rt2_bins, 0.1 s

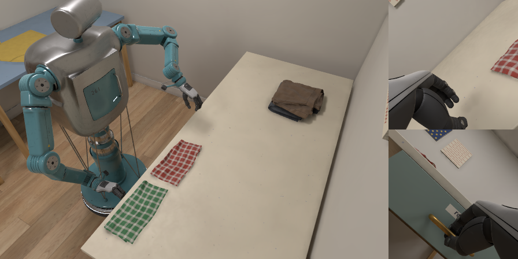R 397 -248 678, 79 2 -62, 62 1 79, 0, tips 15 44 123, 21 53 125, 4 50 124. L 458 281 889, 17 0 -99, -99 0 -17, 29, tips 15 -25 124, 21 -69 125, 4 -69 126. Base. Camera 1034 -691 1852, -36 61 -71, 86 51 0

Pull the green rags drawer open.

0 127 128 128 128 128 128 254 128 128 128 128 128 128 128 128 128 128 128 128 128 128 128 177 128 128 128 128 128 128 128 128 128 128 128 128
